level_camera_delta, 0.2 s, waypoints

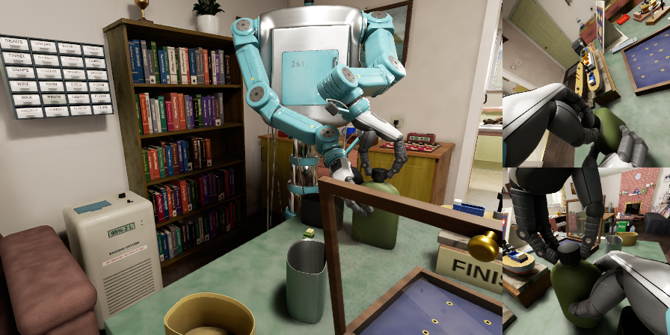R 277 256 604, 58 71 -40, -57 0 -82, 53, tips 15 12 124, 21 80 125, 4 80 125. L 290 171 596, 0 100 0, -93 0 37, 27, tips 15 -25 124, 21 -67 125, 4 -67 125. Base. Camera 350, -1 25 97, 100 3 0

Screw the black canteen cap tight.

R500500500500500500485t502527495i500483497m500490498 L500500499500515500485t501491498i499507498m500503498 B500500500
